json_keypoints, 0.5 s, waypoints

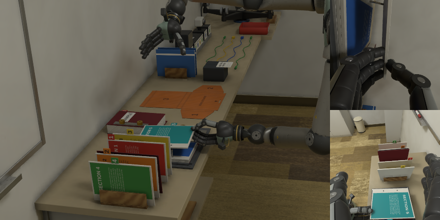R 689 78 410, 1 88 -48, 100 -1 -1, 126, tips 0 -75 145, 23 74 147, 0 74 147, -23 74 147. L 589 52 90, 100 -1 -1, 1 13 99, 0, tips 0 10 145, 23 -7 146, 0 -7 146, -23 -6 146. Base. Camera 157 1902 956, 26 -89 -38, -96 -26 -6
{"right": {"points": [687.7, -27.5, 467.4, 615.6, 78.8, 410.7, 761.7, 77.1, 409.8], "thumb": [0.0, -75.3, 145.1], "index": [23.0, 73.7, 146.7], "middle": [0.0, 73.7, 146.7], "ring": [-23.0, 73.7, 146.7]}, "left": {"points": [469.1, 54.0, 91.1, 589.2, 53.5, 100.1, 589.0, 51.0, 80.2], "thumb": [0.0, 9.6, 144.8], "index": [23.0, -7.5, 146.3], "middle": [0.0, -6.9, 146.3], "ring": [-23.0, -6.4, 146.2]}, "base": [0.0, 0.0, 0.000]}

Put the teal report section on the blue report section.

{"right": {"points": [687.8, -27.5, 467.4, 615.7, 78.8, 410.6, 761.7, 77.1, 409.8], "index": [23.0, 73.6, 146.8], "middle": [0.0, 73.6, 146.8], "ring": [-23.0, 73.6, 146.8]}, "left": {"points": [469.1, 53.8, 82.5, 589.2, 53.3, 91.0, 588.9, 50.8, 71.0], "thumb": [0.0, -16.8, 129.0], "index": [23.0, 7.5, 139.4], "middle": [0.0, 7.3, 139.4], "ring": [-23.0, 7.6, 139.4]}, "base": [0.0, 0.2, 0.000]}
